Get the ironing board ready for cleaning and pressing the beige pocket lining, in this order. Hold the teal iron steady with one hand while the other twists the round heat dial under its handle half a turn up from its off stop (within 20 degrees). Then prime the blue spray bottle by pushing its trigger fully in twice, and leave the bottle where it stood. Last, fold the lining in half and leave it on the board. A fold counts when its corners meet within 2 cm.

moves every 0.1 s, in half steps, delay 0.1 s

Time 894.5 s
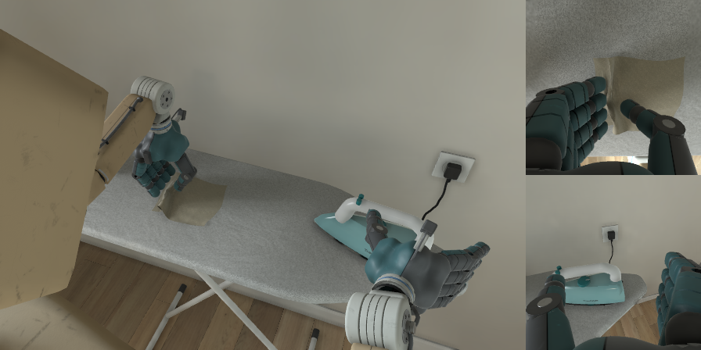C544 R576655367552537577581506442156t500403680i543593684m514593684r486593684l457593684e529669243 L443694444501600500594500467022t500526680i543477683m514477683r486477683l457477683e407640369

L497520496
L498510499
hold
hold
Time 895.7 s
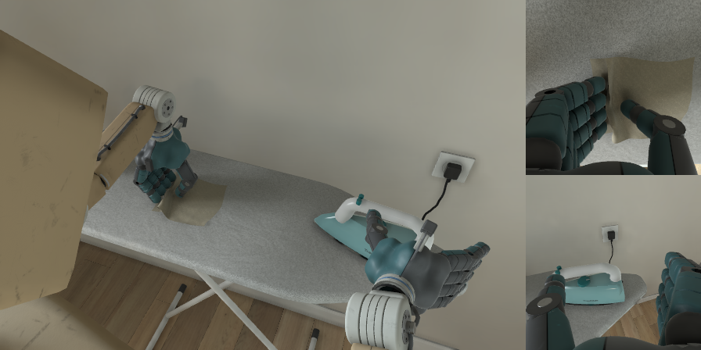C544 R576655367552537577581506442156t500403680i543593684m514593684r486593684l457593684e529669243 L443699444501600500594499467023t500526680i543477683m514477683r486477683l457477683e407640369

hold
Lt500505500i500497500m500497500r500497500l500497500
L496500500t500512500i500491500m500491500r500491500l500491500
L493500501t500520500i500486500m500486500r500485500l500486500
L491500500t500523500i500486500m500485500r500482500l500486500
L492502498t500521499r500484500
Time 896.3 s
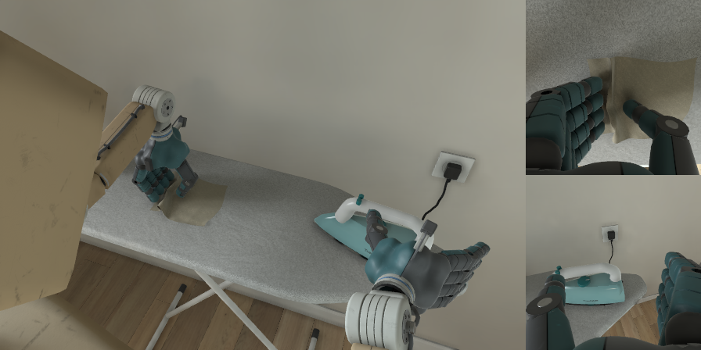C544 R576655367552537577581506442156t500403680i543593684m514593684r486593684l457593684e529669243 L442699444501600500594499467042t500535680i543467683m514467683r486467683l457467683e407640369

L492502498t500516499m500495500r500488500
L490500497t500510499m500497500
L489500499t500501500m500500501r500496500
L489502499t500489500i500504500m500504500r500503500l500504500
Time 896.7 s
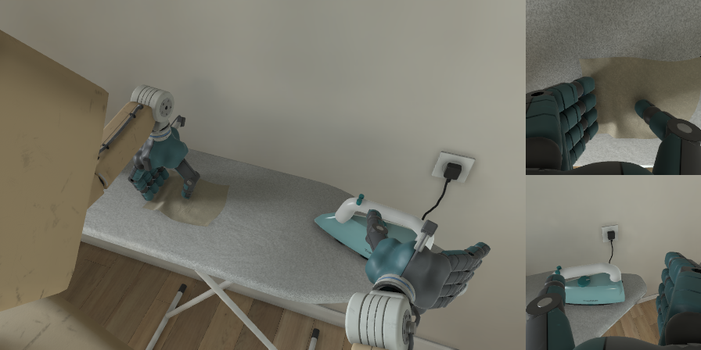C544 R576655367552537577581506442156t500403680i543593684m514593684r486593684l457593684e529669243 L441699445500600500594500467066t500552679i543460683m514460683r486460683l457460683e406640369

L491502500t500497501i500501500m500501500r500500501l500501500
L491502500t500495501
L491502500t500499500i500500501m500500501r500500501l500500501
L489502499t500492500i500503500m500503500r500503500l500503500
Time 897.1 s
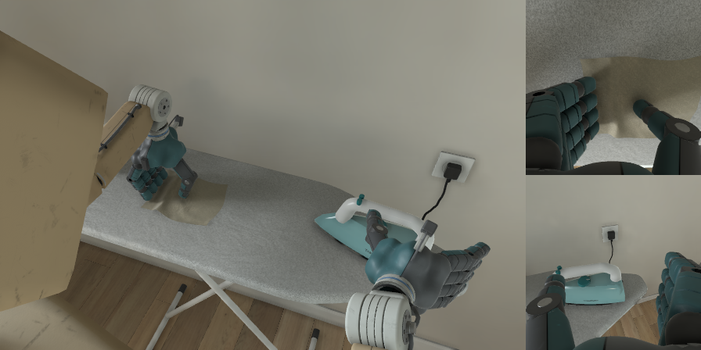C544 R576655367552537577582506442156t500403680i543593684m514593684r486593684l457593684e529669243 L440699445500600500594500467060t500547680i543462683m514462683r486462683l457462683e405640369

Lt500487498i500505499m500505499r500505499l500505499
Lt500486498i500505499m500505499r500505499l500505499
L495502497t500491499
Lt500496500i500503500m500503500r500503500l500503500
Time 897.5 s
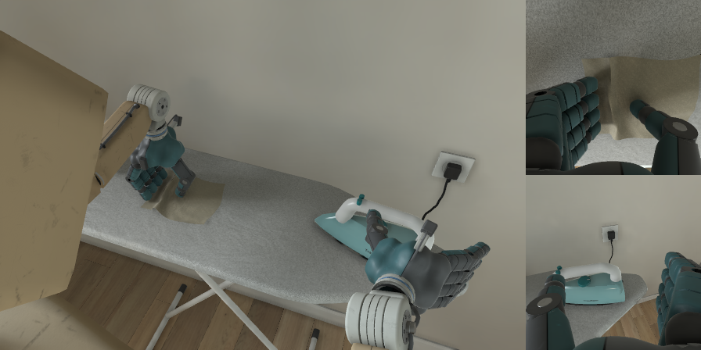C544 R575655367552537577582506442156t500403680i543593684m514593684r486593684l457593684e529669243 L439699445500600500594500467046t500538679i543466683m514466683r486466683l457466683e405640369

Lt500500501i500503501m500503501r500503501l500503501
Lt500501501
Lt500502501
L500500496
Li500502500m500502500r500502500l500502500
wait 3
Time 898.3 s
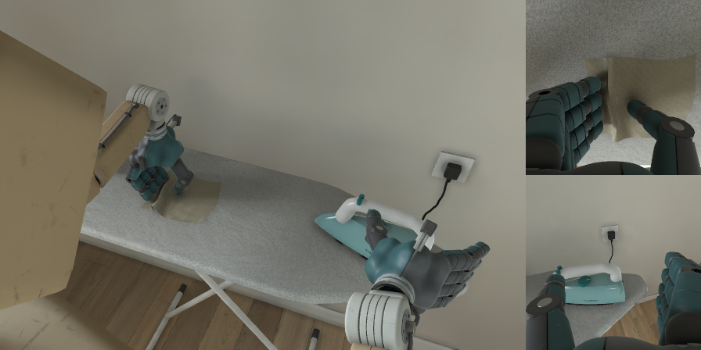C544 R575655367552537577581506442156t500403680i543593684m514593684r486593684l457593684e529669243 L439699445500600500594500467041t500537680i543470683m514470683r486470683l457470683e405640370

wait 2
L499484497
L502472496i500499500m500499500r500499500l500499500
L510462494i500496500m500496500r500496500l500496500
L521464490i500495500m500495500r500495500l500495500
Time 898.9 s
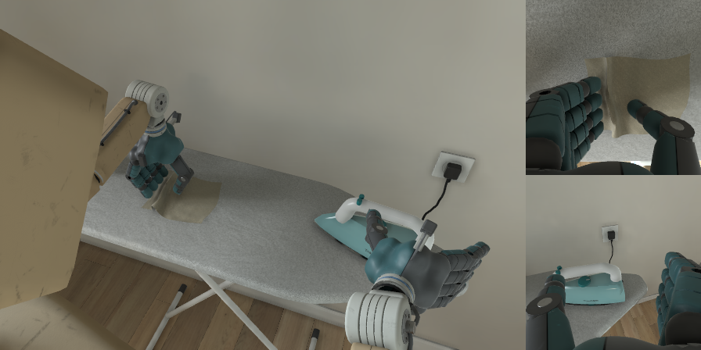C544 R575655367552537577581505442156t500403680i543593684m514593684r486593684l457593684e529669243 L440695445501600500594499467042t500537680i543469683m514469683r486469683l457469683e405640370

L531468486
L537474485i500497500m500497500r500497500l500497500
L534480486
L525484490
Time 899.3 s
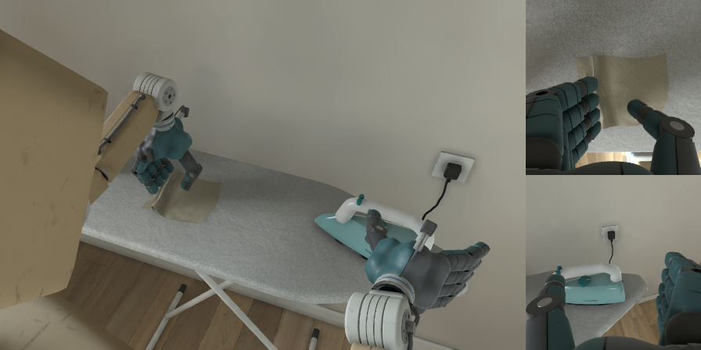C544 R576655367552537577581506442156t500403680i543593684m514593684r486593684l457593684e529669243 L447689442501600500594500467046t500537680i543465684m514465684r486465684l457465684e409639369

L513490493
hold
hold
hold
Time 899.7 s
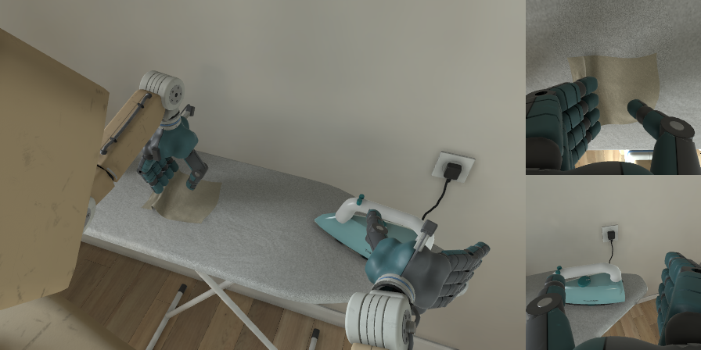C544 R576655367552537577581506442156t500403680i543593684m514593684r486593684l457593684e529669243 L449688442501600500594500467047t500537680i543465684m514465684r486465684l457465684e411639369

hold
hold
L496498498
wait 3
L486502502t500496501i500505500m500505500r500505500l500505500
L472506506
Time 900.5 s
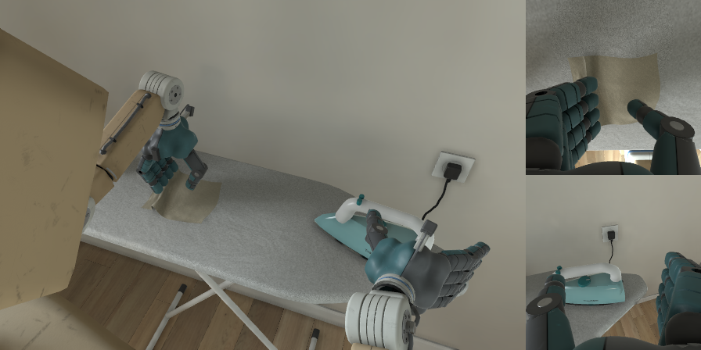C544 R576655367552537577581506442156t500403680i543593684m514593684r486593684l457593684e529669243 L449689442501600500594499467047t500537680i543465684m514465684r486465684l457465684e410639370

L462512510i500505500m500505500r500505500l500505500
L459514511t500495500i500505500m500505500r500505500l500505500
L464522509t500499500i500501500m500501500r500501500l500501500
L475530505t500494499i500502500m500502500r500502500l500502500
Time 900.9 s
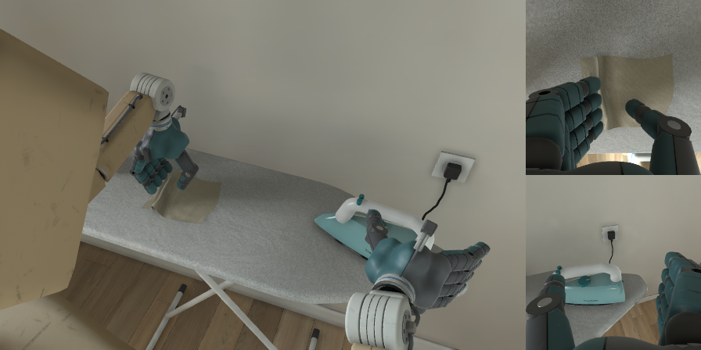C544 R575655367552537577582506442156t500403680i543593684m514593684r486593684l457593684e529669243 L441692445501600500594499467037t500533681i543471683m514471683r486471683l457471683e405639370

L484530501t500497500i500502500m500502500r500502500l500502500
L492522498t500495499
L496510498t500490497i500505499m500505499r500505499l500505499
L499500497t500498500i500501500m500501500r500501500l500501500
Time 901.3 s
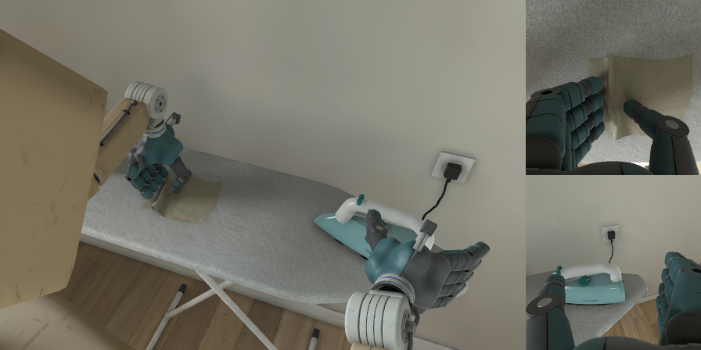C544 R575655367552537577581506442156t500403680i543593684m514593684r486593684l457593684e529669243 L438698445501600500594499467031t500530680i543473683m514473683r486473683l457473683e404640370

Lt500501500
Lt500503501
hold
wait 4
L499498497
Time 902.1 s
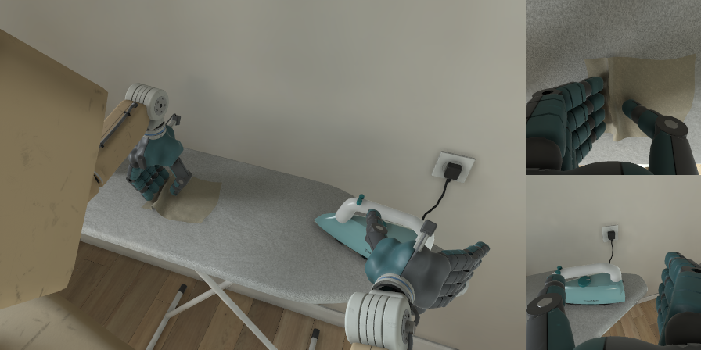C544 R575655367552537577582506442156t500403680i543593684m514593684r486593684l457593684e529669243 L439698446501600500594499467029t500529680i543474683m514474683r486474683l457474683e404640370

L499504497
L499506497
L499508497
L499506497
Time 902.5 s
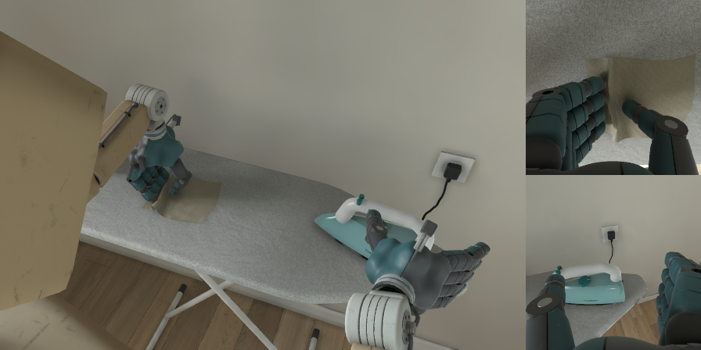C544 R575654366552537577581506442156t500403680i543593684m514593684r486593684l457593684e529669243 L439699446500600500594500467029t500528680i543474683m514474683r486474683l457474683e405640370

L498504499t500502501
hold
hold
L497504496
Lt500502501
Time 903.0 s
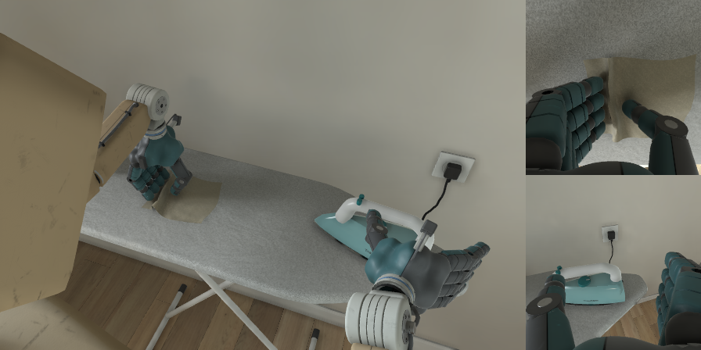C544 R576655367552537577581506442156t500403680i543593684m514593684r486593684l457593684e529669243 L439699446501600500594499466029t500529680i543474683m514474683r486474683l457474683e405639370

hold
Lt500509501i500494500m500494500r500494500l500494500
L495504497t500511501r500492500l500492500
L492504498t500512500r500492500l500492500
L493502496t500511500r500497500l500494500
L496502496
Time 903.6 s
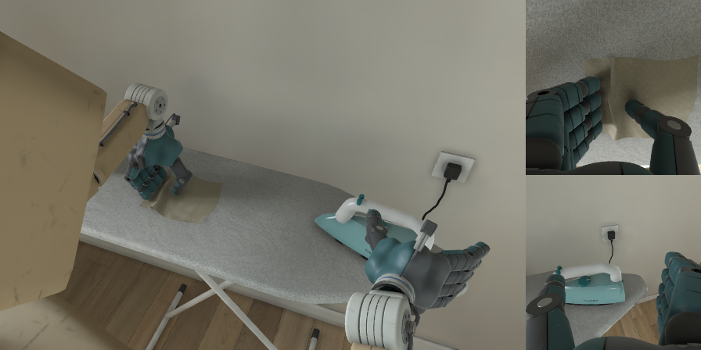C544 R575655367552537577581506442156t500403680i543593684m514593684r486593684l457593684e529669243 L438699446501600500594499467043t500536680i543468683m514468683r486468683l457468683e404640370

L496502496
Lt500498500l500499500
Lt500490499i500502500m500502500r500502500l500502500
Lt500484497i500505499m500505499r500505499l500505499
Lt500487497i500504499m500504499r500504499l500504499
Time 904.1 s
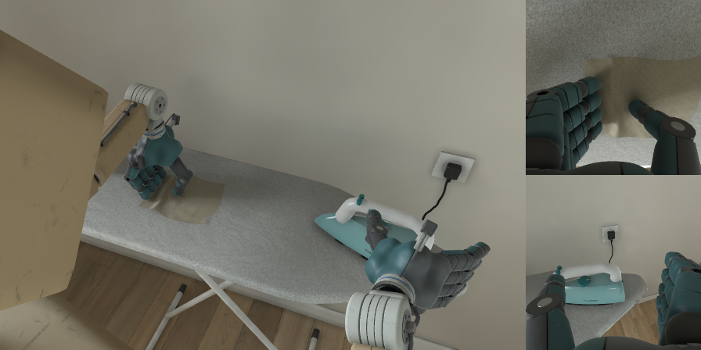C544 R576655367552537577581506442156t500403680i543593684m514593684r486593684l457593684e529669243 L438699446501600500594499467043t500537680i543468683m514468683r486468683l457468683e404640370

L495502497t500497499i500499500m500499500r500499500l500499500
L495500497t500508502i500494501m500494501r500494501l500494501
L492500498500500500500t500512502i500492501m500492501r500492501l500492501
Lm500492501r500492501l500492501
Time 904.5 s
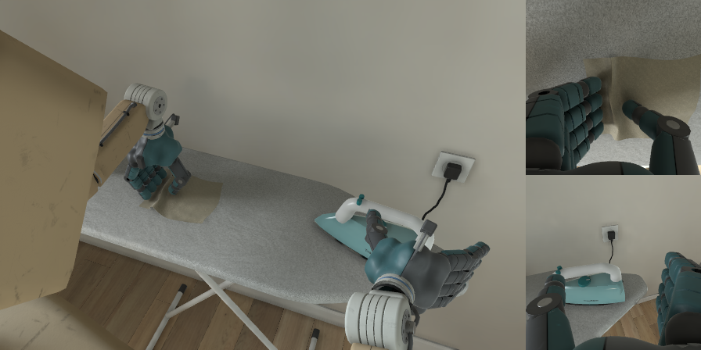C544 R576655367552537577581506442156t500403680i543593684m514593684r486593684l457593684e529669243 L437699446500600500594500466037t500532679i543468683m514468683r486468683l457468683e404640370

Lt500508501r500493501l500493501
Lt500506501m500498500r500497500
Lt500506501l500496500
Lr500498500
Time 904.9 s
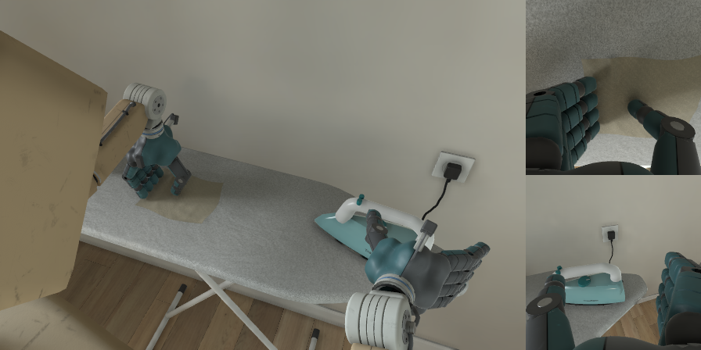C544 R576655367552537577581506442156t500403680i543593684m514593684r486593684l457593684e529669243 L437699447500600500594500466050t500539680i543463683m514463683r486463683l457463683e404639370

Lt500505501
Lt500510500i500496500m500496500r500494500l500492500
L496504496t500511500i500495500m500495500r500493500l500491500
L493504496t500511500i500496500m500496500r500495500l500491500
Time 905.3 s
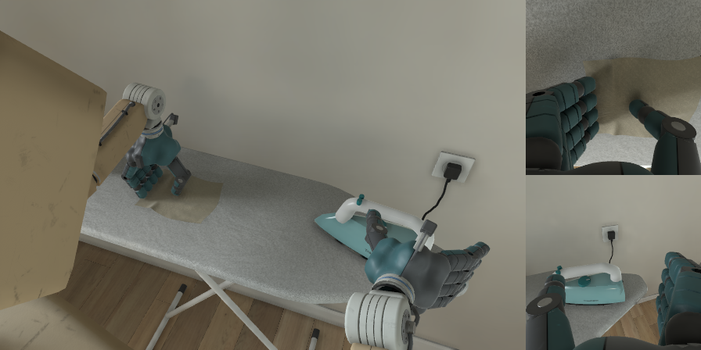C544 R575655367552537577581506442156t500403680i543593684m514593684r486593684l457593684e529669243 L437699447500600500594500466058t500543680i543459683m514459683r486459683l457459683e403639370

Lt500509500l500492500
L493502496r500499500
Lt500505500l500495500
Lt500497500i500501500m500501500r500501500l500501500
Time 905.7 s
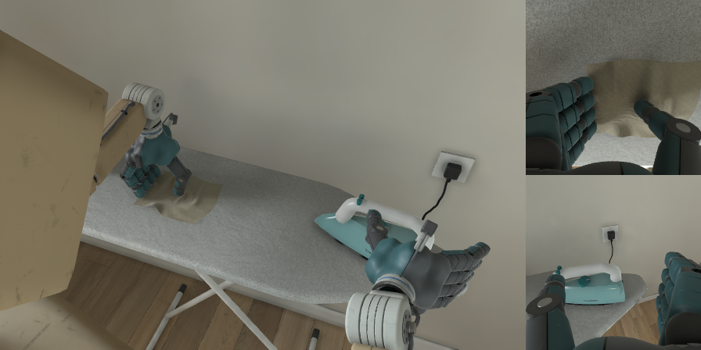C544 R576655367552537577581506442156t500403680i543593684m514593684r486593684l457593684e529669243 L436699447500600500594500467066t500550680i543457683m514457683r486457683l457457683e403639370

Lt500490499i500504500m500504500r500504500l500503500
Lt500483498i500506499m500506499r500506499l500506499
Lt500482497i500506499m500506499r500506499l500506499
L497496496t500487498i500506499m500506499r500506499l500506499
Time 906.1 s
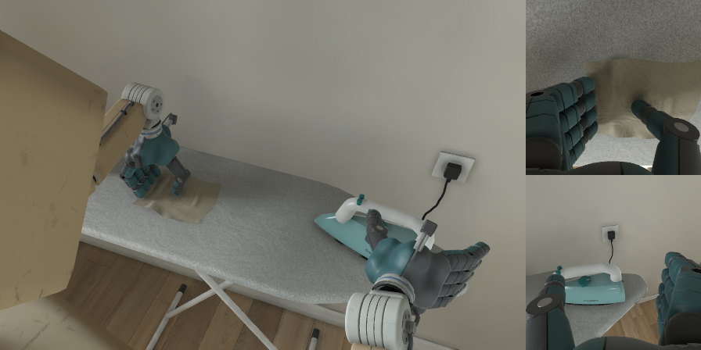C544 R575655367552537577582506442156t500403680i543593684m514593684r486593684l457593684e529669243 L436699447500600500594500466051t500539679i543461683m514461683r486461683l457461683e403639370

L499492497500500500500t500495500i500504500m500504500r500504500l500504500
L499486497t500509502i500496501m500496501r500496501l500496501
L503476495t500512502i500493501m500493501r500493501l500493501
L504472493t500511502
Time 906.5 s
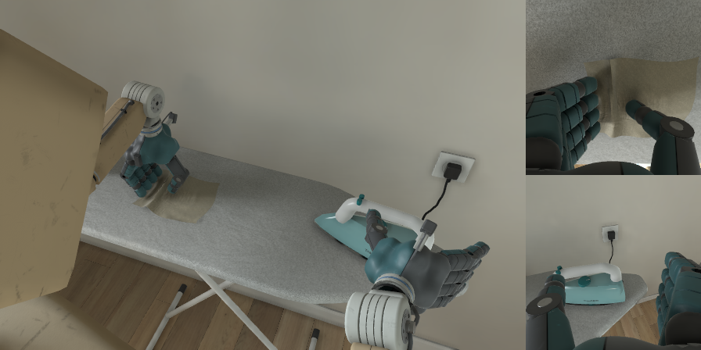C544 R575655367552537577581506442156t500403680i543593684m514593684r486593684l457593684e529669243 L436697447500600500594500466051t500538679i543461683m514461683r486461683l457461683e403639371

hold
L499494497
hold
hold
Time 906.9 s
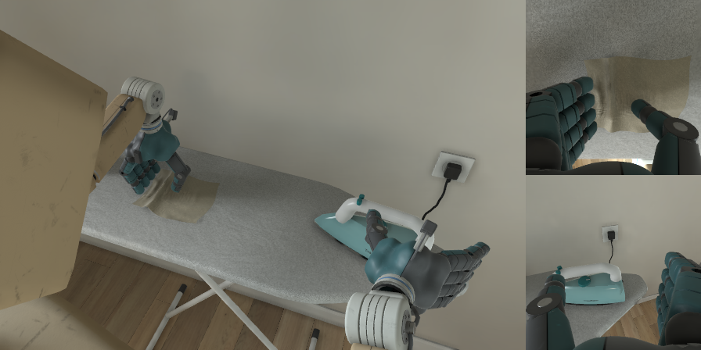C544 R575655367552537577581506442156t500403680i543593684m514593684r486593684l457593684e529669243 L436695446500600500594500466061t500544680i543458683m514458683r486458683l457458683e403639371

hold
L505482494t500495500i500504500m500504500r500504500l500504500
L514468489i500505500m500505500r500505500l500505500
L527462487
L534468486t500496500i500505500m500505500r500505500l500505500
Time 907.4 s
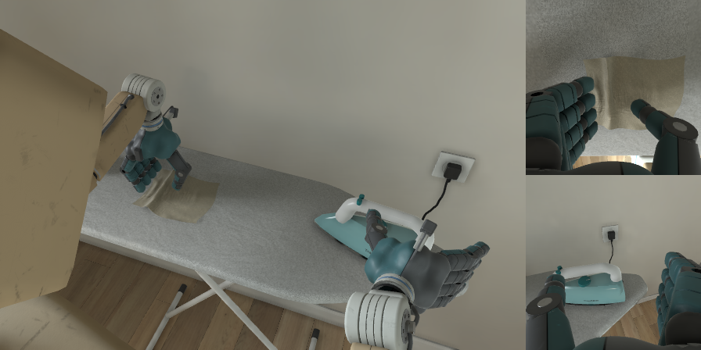C544 R575654367552537577581505442156t500403680i543593684m514593684r486593684l457593684e529669243 L438691445500600500594500466055t500542680i543461683m514461683r486461683l457461683e404639371

L533474487t500495499i500502500m500502500r500502500l500502500
L526482488t500498500
L513490493t500495499i500502500m500502500r500502500l500502500
L502494496t500491498i500504499m500504499r500504499l500504499
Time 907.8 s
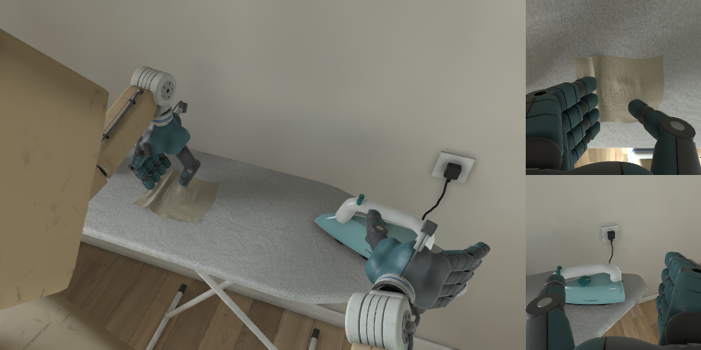C544 R576655367552537577581506442156t500403680i543593684m514593684r486593684l457593684e529669243 L445687443500600500594500466049t500538680i543464683m514464683r486464683l457464683e408638370

L496496498t500500501i500501500m500501500r500501500l500501500
hold
L499502497t500504501
L499520497
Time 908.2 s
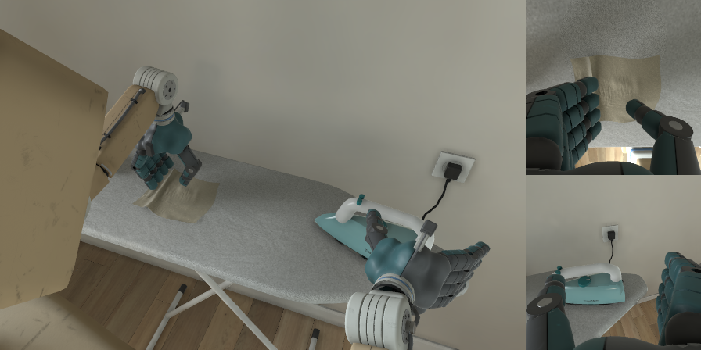C544 R575655367552537577581506442156t500403680i543593684m514593684r486593684l457593684e529669243 L445686443500600500594500466045t500536680i543465683m514465683r486465683l457465683e408638371

L500538496
L498548495
L499546497
L499528497
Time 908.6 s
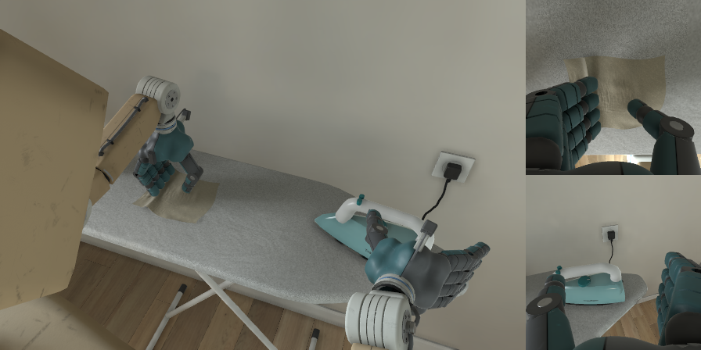C544 R576655367552537577581506442156t500403680i543593684m514593684r486593684l457593684e529669243 L446695443500600500594500466047t500538680i543465683m514465683r486465683l457465683e409640369

hold
hold
L497496496
hold
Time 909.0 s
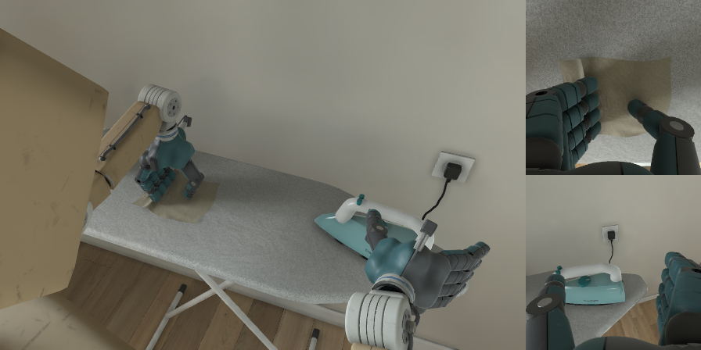C544 R576655367552537577582506442156t500403680i543593684m514593684r486593684l457593684e529669243 L446698443500600500594500466047t500538680i543465683m514465683r486465683l457465683e409640368

hold
L496500498
L496506498
L497508496
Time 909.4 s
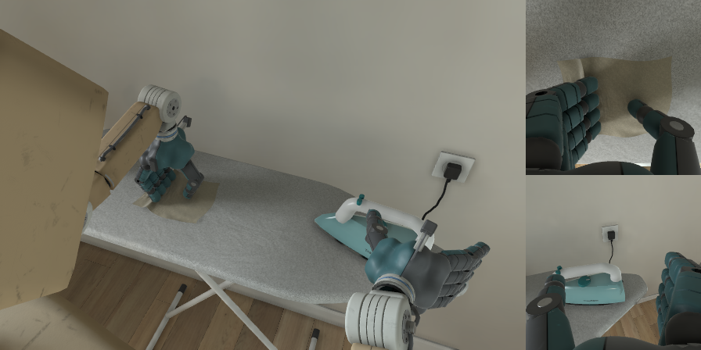C544 R576655367552537577581506442156t500403680i543593684m514593684r486593684l457593684e529669243 L446699443500600500594500466047t500538680i543465683m514465683r486465683l457465683e409640368

L499506497
hold
hold
Lt500501500
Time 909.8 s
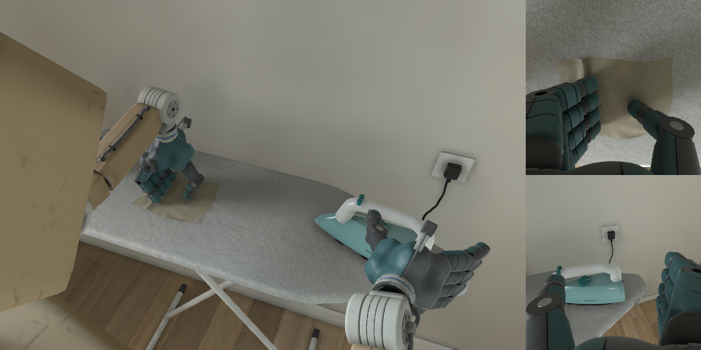C544 R576655367552537577582506442156t500403680i543593684m514593684r486593684l457593684e529669243 L446699443500600500594500466046t500537680i543465683m514465683r486465683l457465683e409640369

Lt500502500
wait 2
Lt500496500i500504500m500504500r500504500l500504500
hold
Li500504500m500504500r500504500l500504500
Lt500496500i500504500m500504500r500504500l500504500
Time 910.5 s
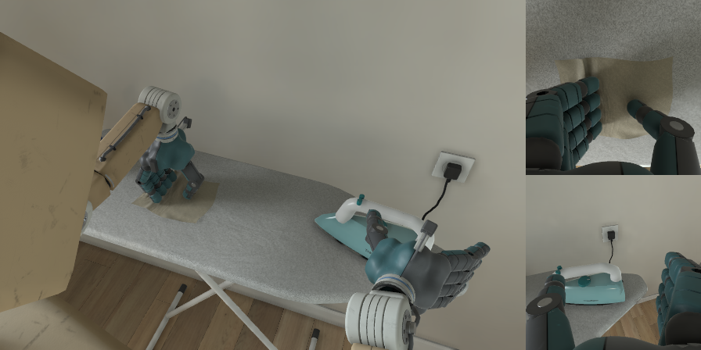C544 R576655367552537577581506442156t500403680i543593684m514593684r486593684l457593684e529669243 L446699443500600500594500466042t500536680i543468683m514468683r486468683l457468683e409640369

Li500504500m500504500r500504500l500504500
Lt500496500i500504500m500504500r500504500l500504500
Li500504500m500504500r500504500l500504500
Lt500496500i500504500m500504500r500504500l500504500
